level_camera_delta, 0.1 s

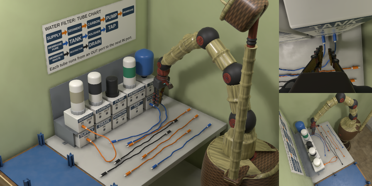R 112 1337 2210, -11 98 13, 77 0 64, 20. Camera 1418, 0 50 87, 100 0 0

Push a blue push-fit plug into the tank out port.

R524486478500531500500
